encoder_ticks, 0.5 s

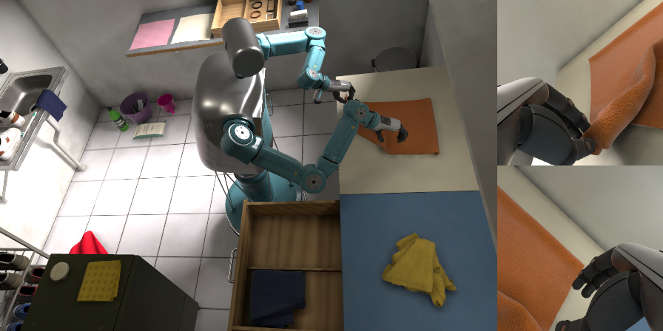R joints 65 18 -39 98 19 -96 41, 635 -136 907, 10 0 -100, 99 -4 10, 43, tips 15 18 124, 21 76 125, 4 76 125. L joints 85 27 -83 130 28 -115 100, 487 100 885, 20 5 -98, -94 -26 -21, 4, tips 14 -39 123, 21 -57 125, 4 -59 125. Torso joints 205. Base. Camera 462 -1066 2121, -24 56 -79, 97 8 -24
2793,2252,1610,3168,2268,958,2518,43,15,18,124,21,76,125,4,76,125,3011,2359,1103,3525,2365,739,3191,4,14,-39,123,21,-57,125,4,-59,125,205,0,0,2048

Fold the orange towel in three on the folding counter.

2792,2252,1609,3167,2267,960,2518,43,15,18,124,21,76,125,4,76,125,3017,2351,1055,3526,2372,739,3250,0,17,-55,117,21,-47,121,4,-53,123,206,0,0,2048
